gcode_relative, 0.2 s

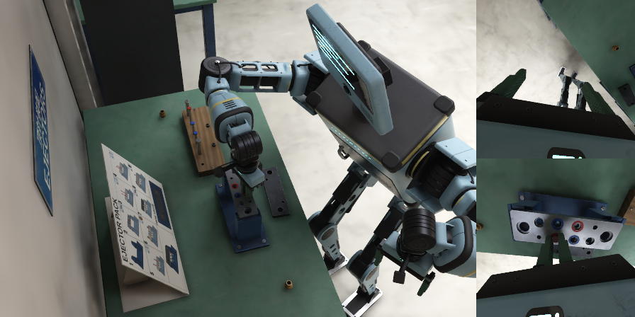R 459 -130 151, 0 0 -100, -6 -100 0, 11. L 388 372 278, -1 0 -100, 17 -99 0, 110. Base. Camera 1078 646 1510, -38 -51 -77, -79 62 -1

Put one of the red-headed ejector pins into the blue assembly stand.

T1 G91 G1 X0.3 Y-0.2 Z-0.1 A-0.1 B-0.1 C0.0 S26.3
